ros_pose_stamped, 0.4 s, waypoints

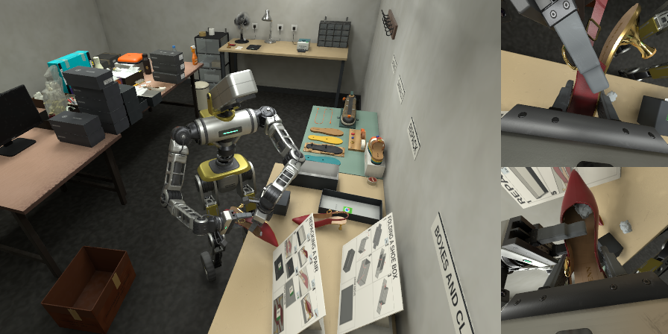R 450 -72 179, -3 96 -28, -24 -28 -93, 58. L 476 -50 163, -24 -30 -92, -76 65 -1, 41. Base. Camera 1304 -420 1141, -74 32 -59, 41 91 -1
right_pose: {position: {x: 0.4500, y: -0.0716, z: 0.1791}, orientation: {x: -0.794, y: 0.088, z: 0.087, w: 0.595}}
right_gripper: {position: 0.0581}
left_pose: {position: {x: 0.4765, y: -0.0500, z: 0.1634}, orientation: {x: 0.408, y: -0.892, z: 0.085, w: 0.176}}
left_gripper: {position: 0.0409}
base: {forward: 0.0000, left: 0.0000, turn_left: 0.000}

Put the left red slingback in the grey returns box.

right_pose: {position: {x: 0.4512, y: -0.1033, z: 0.1880}, orientation: {x: -0.795, y: 0.087, z: 0.087, w: 0.594}}
right_gripper: {position: 0.0754}
left_pose: {position: {x: 0.4767, y: -0.0497, z: 0.1637}, orientation: {x: 0.410, y: -0.891, z: 0.085, w: 0.175}}
left_gripper: {position: 0.0012}
